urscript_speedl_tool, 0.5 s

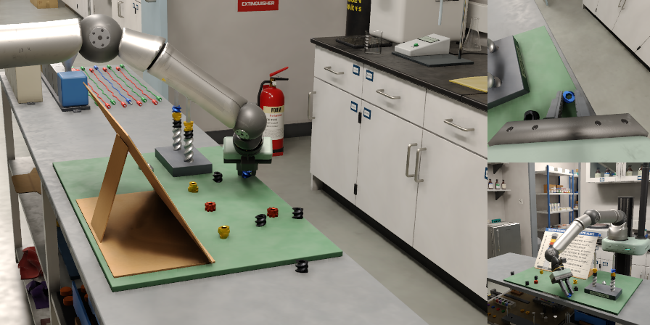R 16 630 1831, -1 73 68, 100 0 2, 22. Base. Camera 661, 0 32 95, 100 -1 0

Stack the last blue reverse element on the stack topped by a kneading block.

speedl(in_tool([0.052, -0.006, -0.058, 0.00, 0.00, 0.00]), a=5)
rq_move(254)
set_base([0.000, 0.000, 0.000])
